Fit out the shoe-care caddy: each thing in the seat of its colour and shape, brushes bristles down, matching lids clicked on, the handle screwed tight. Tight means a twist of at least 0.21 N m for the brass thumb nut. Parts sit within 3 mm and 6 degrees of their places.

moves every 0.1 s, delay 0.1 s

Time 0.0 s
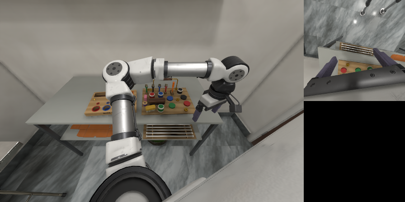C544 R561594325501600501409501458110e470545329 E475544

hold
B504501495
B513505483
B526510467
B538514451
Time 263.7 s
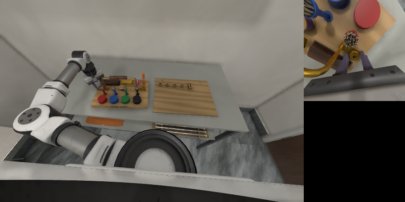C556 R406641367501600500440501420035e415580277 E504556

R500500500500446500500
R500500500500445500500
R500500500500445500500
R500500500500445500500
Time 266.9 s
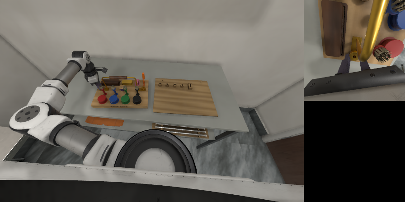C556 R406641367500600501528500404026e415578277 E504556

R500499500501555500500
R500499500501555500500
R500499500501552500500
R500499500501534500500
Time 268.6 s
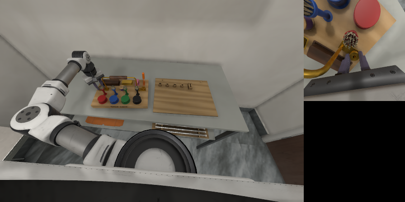C556 R406641367500600500440501420026e415578277 E504556

R500500499500445500500
R499500500500445500500
R500500500500445500500
R500500500500445500500
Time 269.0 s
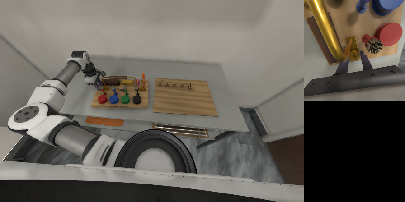C556 R406641367500600501510501401034e415577276 E504556

R500500500499449499487
R500500500500469499500
R500500500500493500500
R500500500500521500500
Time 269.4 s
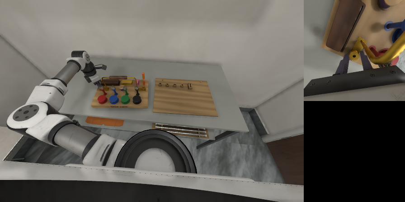C556 R406641367501600501568500427034e415576277 E504556

R500500500500542500500
R501500500500553500500
R501500500501555500500
R501500500501555500500
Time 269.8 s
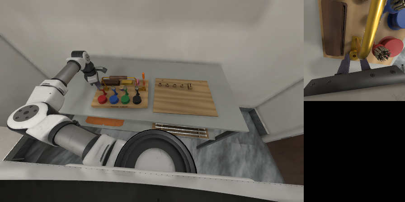C556 R406641367500600501528500404028e415577277 E504556

R501500500501555500500
R501500499500555500500
R501500499500552500510
R501500499500532500507
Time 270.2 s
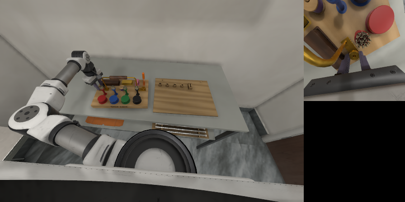C556 R406641367500600501454501411028e415577277 E504556

R501500499500507500500
R501500499500479500500
R501500499500458499500
R500500499499447499500
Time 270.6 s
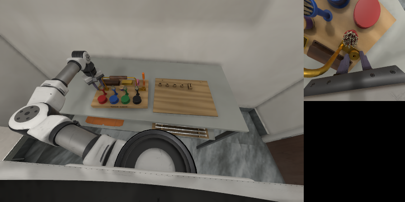C556 R406641367500600501439501420035e415577276 E504556

R499500500499445499500
R500500500499445500500
R500500500500445500500
R500500500500445500500
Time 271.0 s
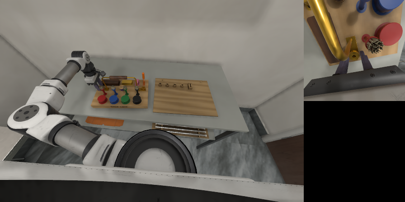C556 R406641367501600501510500401035e415576277 E504556

R500500500500449500486
R500500500499468500500
R500500500500493500500
R500500500500522500500
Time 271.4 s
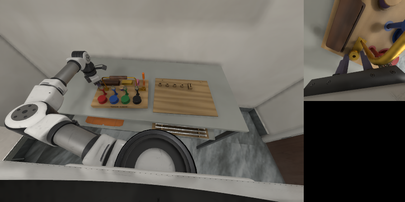C556 R406641367500600501569500427035e415575277 E504556

R500500500500542500500
R500500500500553500500
R500500500501555500500
R500500500501555500500
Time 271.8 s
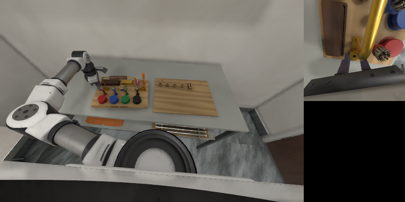C556 R406641367500600501528500404028e415576277 E504556

R500500499501555500504
R500500499501555500500
R500500499501551500510
R500500499500532500507
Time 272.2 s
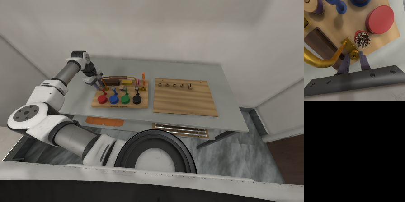C556 R406641367501600501453501412028e415577276 E504556

R500499500500507500500
R501500501500478500500
R500500501500457500500
R500500500500447500500
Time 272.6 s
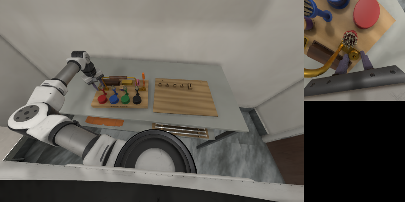C556 R406641367501600501440501420035e415577277 E504556

R500500500500446500500
R500500500499445500500
R500500500499445499500
R500500500500445500500
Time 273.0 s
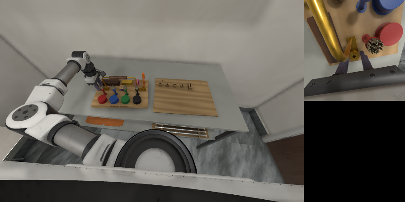C556 R406641367500600501510501401035e415576277 E504556

R500500499500449500486
R500500500500468500500
R500500500500493500500
R500500500500522500500
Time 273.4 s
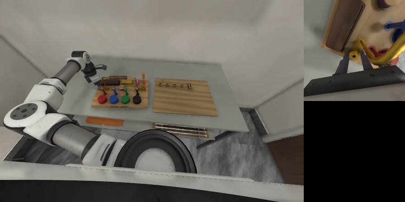C556 R406641367500600501569500427035e415575277 E504556

R500500500500543500500
R500500500500553500500
R501500500500555500500
R501500500501555500500
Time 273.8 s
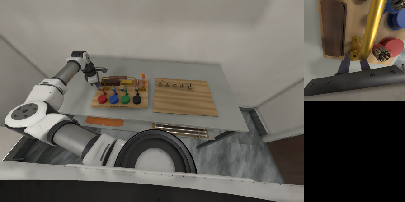C556 R406641367500600501528501404027e415575277 E504556

R500500499501555500500
R500500499501555500500
R500499500501551500500
R500499500500533500500
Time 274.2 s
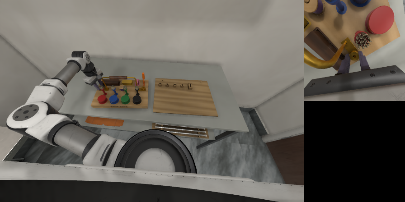C556 R406641367500600501453501412026e415576277 E504556

R500499500500514500500
Re498520497
Re498520497
hold
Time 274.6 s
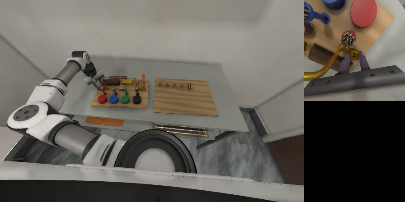C556 R406641367500600501429501429026e415576277 E504556

hold
R500500500500498500510
R500500500500493500508
R500500500500476500500
R500500500500457500500
R500500499500447500500
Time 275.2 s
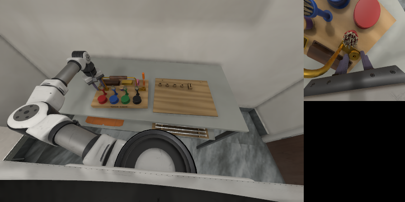C556 R406641367500600501440501420036e415576277 E504556

R500500499500445500500
R500500500499445499500
R500500500499445499500
R500500500500446500500
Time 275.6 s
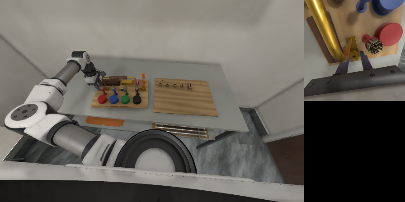C556 R406641367500600501511501401034e415575277 E504556

R500500500500449500487
R500500500500468500500
R500500500500493500500
R500500500500522500500
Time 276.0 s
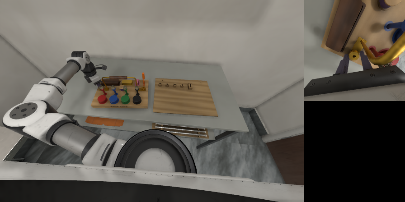C556 R406641367501600501569500427028e415574277 E504556

R500500500500543500500
R500500500500553500500
R500500500501555500500
R500500500501555500500
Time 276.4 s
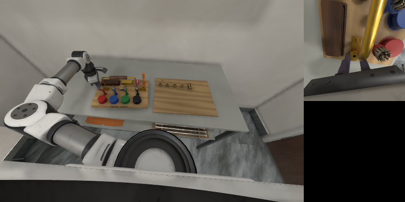C556 R406641367501600501528500404026e415575277 E504556

R500500499501555500500
R500500499501555500500
R500500499501551500510
R500500499500532500508
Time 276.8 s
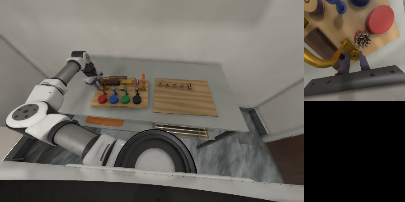C556 R406641367501600501453501412026e415576277 E504556

R500500499500507500500
R500500499500478500500
R500500500500457500500
R500500501500447500500
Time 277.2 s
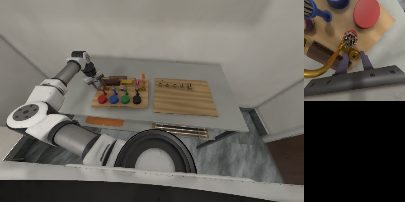C556 R406641367501600501440501420036e415576277 E504556

R500500501500445500500
R500500500500445500500
R501500500500445500500
R500500500499446500500
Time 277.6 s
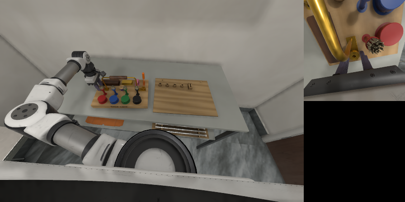C556 R406641367500600501511501401034e415575277 E504556

R500500500499449499487
R500500500500468499500
R500500500501493500500
R500500500500522500500
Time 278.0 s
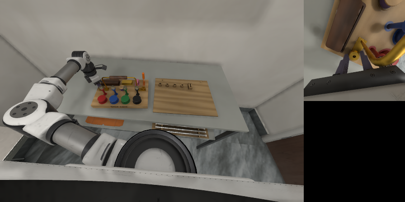C556 R406641367501600501569500427032e415573277 E504556

R500500500500543500500
R500500500501553500500
R500500500501555500500
R500500500501555501500
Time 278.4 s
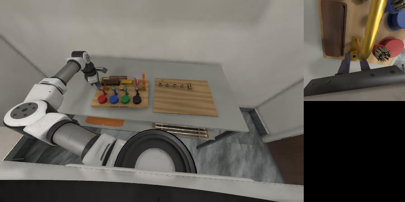C556 R406641367501600501528501404026e415574277 E504556

R500500500501555501500
R500499499501555500500
R500499499500551500510
R500500499500531500508
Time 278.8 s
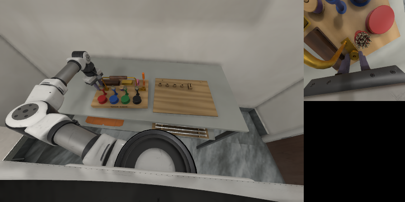C556 R406641367500600501453501412026e415575277 E504556

R500500499500507500500
R500500499500478500500
R500500499500458500500
R500500500500447500500
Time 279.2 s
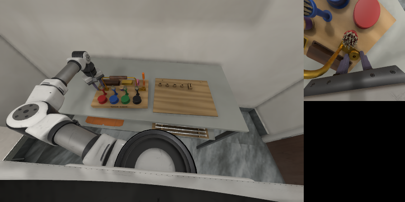C556 R406641367500600500440501420034e415576277 E504556

R500500500500445500500
R500500501500445500500
R500499500500445499500
R500500500500445499500
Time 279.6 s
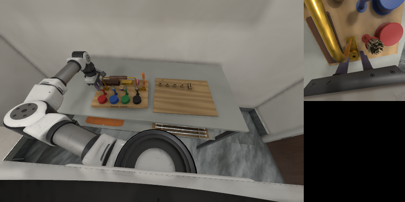C556 R406641367500600501510501401034e415574277 E504556

R500500500499449500487
R501500500499468500500
R501500500500493500500
R500500499500522500500
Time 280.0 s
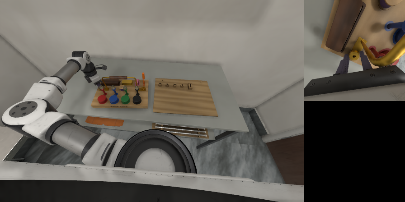C556 R406641367500600501569500427027e415573277 E504556

R500500499500543500500
R500500499500553500500
R500500499501555500500
R500500499501556500500
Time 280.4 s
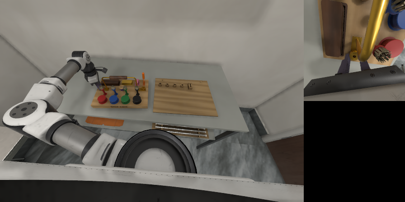C556 R406641367500600501528500404026e415574277 E504556

R500500500501556500500
R500500500500555500500
R500500500501552500500
R500500500501534500500
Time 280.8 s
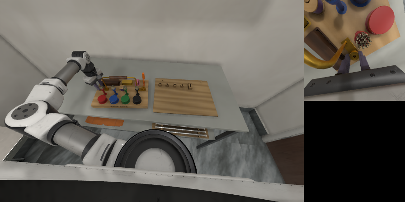C556 R406641367501600500454501411026e415575277 E504556

hold
R500500500500502500500
Re498524497
Re498524497
hold
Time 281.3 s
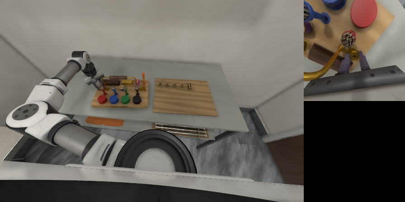C556 R406641367500600501429501429026e415575277 E504556

Re498524497
Re498524497
Re498524497
Re498524497
R500501500
Re498525497
Re498525497
Re498524497
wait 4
R500501500500498500510
R500501500500493500508
R500501500500476500500
R500501500500458500500
R500501500500447500500
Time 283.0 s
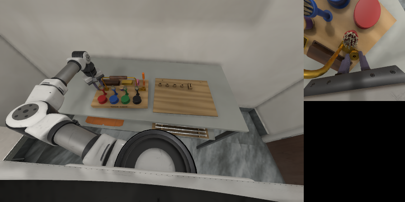C556 R406641367500600501440501420030e415575277 E504556

R500500500500445500500
R500500500500445500500
R500500500499445499500
R500500500499445499500
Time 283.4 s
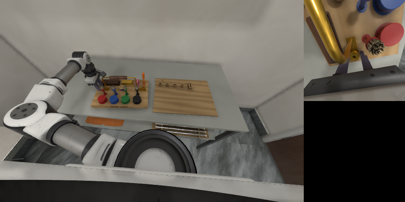C556 R406642367500600501510501401034e415574277 E504556

R500499500500449500487
R500499500500469500500
R500500500500493500500
R500501500500521500500
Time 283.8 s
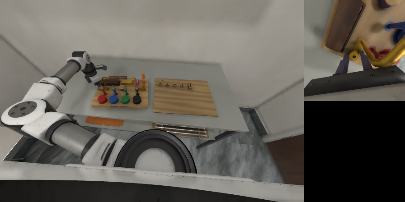C556 R406641367500600501568500427034e415573277 E504556

R500500500500542500500
R500500500500553500500
R500500499500555500500
R500500499501555500500
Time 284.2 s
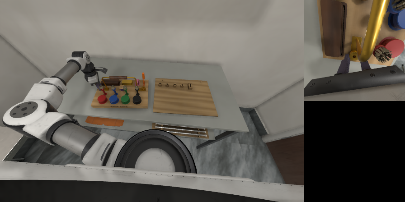C556 R406642367501600501528500404028e415574277 E504556

R500500499501555500500
R500500499501555500500
R500500499501551500510
R500500499500532500506
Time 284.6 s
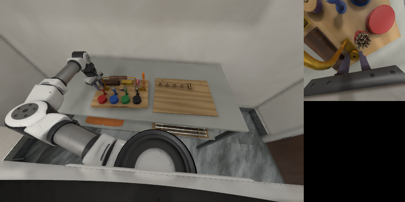C556 R406642367500600501453501412028e415575277 E504556

R500500499500507500500
R500500499500478500500
R500500499500457500500
R500500500500447500500
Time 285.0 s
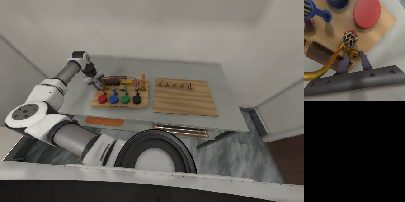C556 R406642367500600501439501420034e415575277 E504556

R500500501499445499500
R500500500499445499500
R500500500499445500500
R500500500500445500500
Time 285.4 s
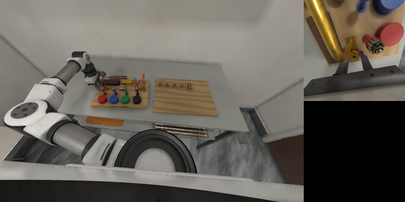C556 R406642367501600501510500401034e415574277 E504556

R501499500500449500487
R500500500500468500500
R500500500500493500500
R500500499500522500500
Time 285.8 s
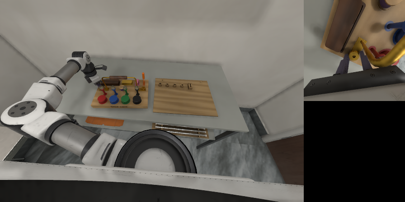C556 R406641367500600501569501427029e415572277 E504556

R500500499500543500500
R500500499500553500500
R500500500500556500504
R500500500501556500500
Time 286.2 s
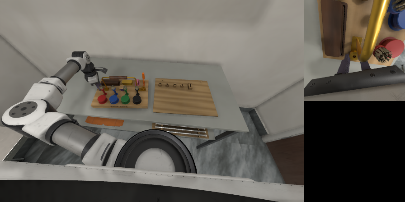C556 R406641367501600501529501404028e415573277 E504556

R500500499501556500500
R500500499501555500500
R500500499501551500510
R500500499500532500506
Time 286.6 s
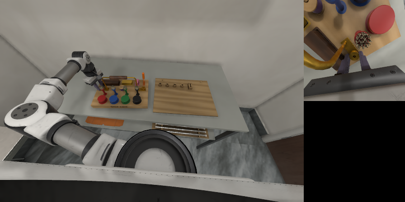C556 R406642367501600501453501412028e415575277 E504556

R500500500500507500500
R501501501500478500500
R500500500500457500500
R500500500500447500500
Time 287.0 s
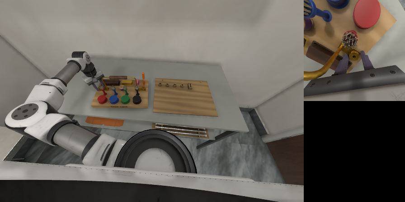C556 R406642367501600501440501420034e415575277 E504556

R500500500499446500500
R500500500499445500500
R500500500500445500500
R500500500500445500500
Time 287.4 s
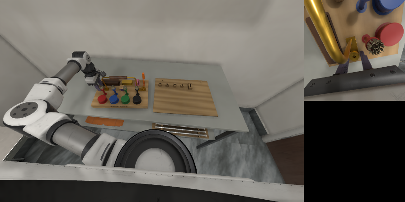C556 R406642367500600500510500401034e415573277 E504556

R500500500500449499487
R500500501500468500500
R499500500500493500500
R500500500500522500500
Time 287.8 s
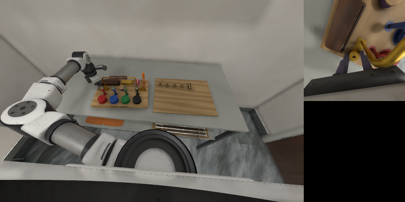C556 R406642367500600501569500427034e415572277 E504556

R500500500500542500500
R500500499500553500500
R500500499500555500500
R500500499501555500500
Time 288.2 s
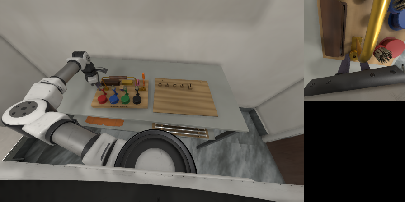C556 R406642367500600501528501404026e415573277 E504556

R500500499501555500500
R500500499501555500500
R500499499501551500500
R500499499501534500500
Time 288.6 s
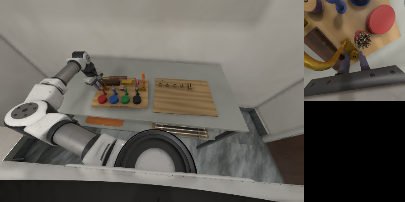C556 R406642367501600501453501412026e415575277 E504556

Re498527498
hold
R500499499500500500500
hold
hold
